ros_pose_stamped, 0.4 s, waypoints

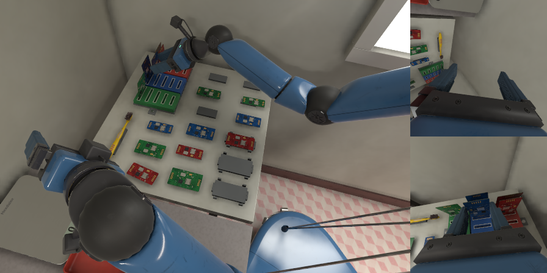R 799 -189 97, 77 26 -58, 32 -95 0, 49. L 653 217 266, 85 -21 -48, 53 44 73, 94. Base. Camera 363 282 653, 25 -48 -84, -84 -54 6
right_pose: {position: {x: 0.7990, y: -0.1887, z: 0.0966}, orientation: {x: -0.877, y: -0.141, z: -0.454, w: 0.074}}
right_gripper: {position: 0.0490}
left_pose: {position: {x: 0.6531, y: 0.2173, z: 0.2663}, orientation: {x: 0.496, y: 0.704, z: 0.183, w: 0.474}}
left_gripper: {position: 0.0936}
base: {forward: 0.0000, left: 0.0000, turn_left: 0.000}

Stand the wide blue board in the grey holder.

right_pose: {position: {x: 0.7984, y: -0.1877, z: 0.0886}, orientation: {x: -0.877, y: -0.143, z: -0.454, w: 0.073}}
right_gripper: {position: 0.0412}
left_pose: {position: {x: 0.6534, y: 0.2170, z: 0.2661}, orientation: {x: 0.496, y: 0.704, z: 0.183, w: 0.474}}
base: {forward: 0.0001, left: 0.0002, turn_left: 0.000}
